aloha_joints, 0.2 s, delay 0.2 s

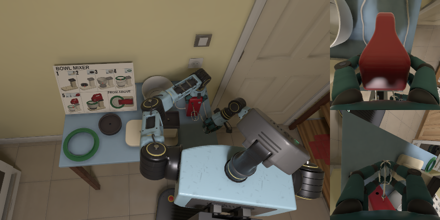R joints 33 21 -52 88 67 -83 -74, 404 0 116, -23 47 -85, -43 73 53, 5, tips 18 -9 130, 19 12 130, -19 10 130, -19 -10 129. L joints 62 14 -72 63 56 -83 149, 568 82 144, 9 2 -100, 23 -97 0, 66, tips 19 40 131, 19 -42 131, -19 -42 131, -19 41 131. Torso joints 871. Base. Camera -142 207 1244, 49 2 -87, 12 -99 4
[1.076, 0.246, -1.252, 1.103, 0.983, -1.457, 2.601, 0.59, 0.019, 0.040, 0.131, 0.019, -0.042, 0.131, -0.019, -0.042, 0.131, -0.019, 0.041, 0.131, 0.568, 0.363, -0.900, 1.535, 1.174, -1.448, -1.297, 0.04, 0.018, -0.009, 0.130, 0.019, 0.012, 0.130, -0.019, 0.010, 0.130, -0.019, -0.010, 0.129, 0.871, 0.000, 0.000, 0.000]

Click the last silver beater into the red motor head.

[1.077, 0.249, -1.252, 1.111, 0.982, -1.461, 2.605, 0.46, 0.019, 0.017, 0.127, 0.018, -0.005, 0.123, -0.020, -0.004, 0.123, -0.020, 0.005, 0.123, 0.543, 0.354, -0.809, 1.652, 1.191, -1.436, -0.980, 0.00, 0.018, 0.010, 0.119, 0.019, -0.019, 0.110, -0.019, -0.019, 0.112, -0.019, 0.018, 0.112, 0.871, 0.000, 0.000, 0.000]
